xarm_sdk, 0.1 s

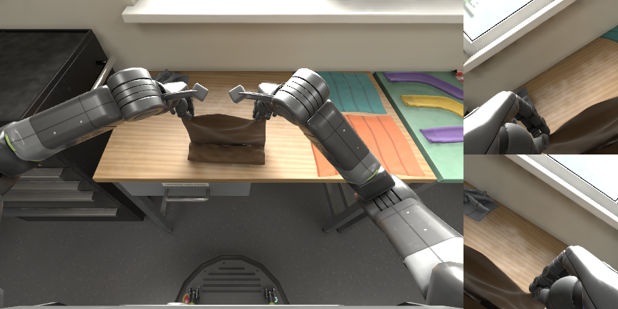R 502 -73 931, 14 14 -98, 99 -1 14, 0, tips 14 46 124, 23 50 126, 3 51 126, -13 47 122, -28 49 109. L 506 118 930, 13 -14 -98, -99 0 -14, 0, tips 15 -45 122, 21 -55 125, 5 -55 124, -13 -52 122, -27 -53 109. Base. Head 0 52. Camera 100 1 1337, 56 0 -83, 0 -100 0
right.set_servo_cartesian([501.9, -72.7, 931.4, 171.7, -7.8, 90.7])
right.set_gripper_position(0)
right.move_thumb(14.1, 45.7, 124.0)
right.move_index(23.3, 50.1, 125.6)
right.move_middle(3.3, 50.6, 126.5)
right.move_ring(-12.7, 47.2, 121.8)
right.move_little(-27.8, 49.4, 109.4)
left.set_servo_cartesian([506.4, 118.1, 930.2, -172.1, -8.0, -91.3])
left.set_gripper_position(0)
left.move_thumb(14.9, -44.8, 121.7)
left.move_index(20.9, -55.0, 125.1)
left.move_middle(4.6, -55.5, 123.8)
left.move_ring(-12.6, -51.5, 121.6)
left.move_little(-27.1, -53.3, 109.4)
base.move(0.0, 0.0, 0.0)
head.move(0.0, 51.9)

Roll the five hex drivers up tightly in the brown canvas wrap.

right.set_servo_cartesian([499.8, -73.8, 937.3, 171.8, -7.8, 90.7])
right.set_gripper_position(3)
right.move_thumb(17.4, 65.1, 115.4)
right.move_index(19.2, 37.3, 119.7)
right.move_middle(4.5, 42.2, 121.9)
right.move_ring(-12.4, 47.2, 121.5)
right.move_little(-27.7, 49.6, 109.4)
left.set_servo_cartesian([504.4, 118.6, 936.1, -172.2, -8.0, -91.4])
left.move_thumb(17.3, -56.3, 116.7)
left.move_index(20.1, -44.6, 121.0)
left.move_middle(4.3, -53.7, 123.0)
left.move_ring(-12.6, -52.1, 121.6)
left.move_little(-27.0, -53.3, 109.4)
base.move(-0.1, 0.0, 0.0)
head.move(-0.1, 51.9)
